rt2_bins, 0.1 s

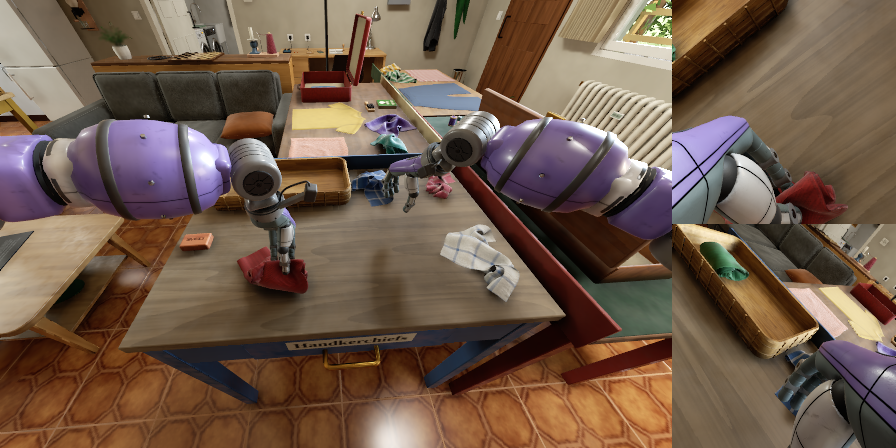R 611 -200 908, 0 0 -100, 91 42 0, 52, tips 15 13 124, 21 80 125, 4 81 125, -13 81 121. L 463 72 870, -53 1 -85, -85 3 53, 5, tips 15 -34 125, 21 -54 125, 4 -54 126, -12 -48 121. Base. Head -5 45. Camera 182 -7 1266, 70 -6 -71, -9 -100 0

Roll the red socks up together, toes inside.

0 128 128 128 128 128 128 115 128 128 128 128 128 128 128 128 128 128 128 128 130 128 127 127 138 134 255 128 128 128 128 128 128 128 128 128 128 128 128 128 128 128 128 128
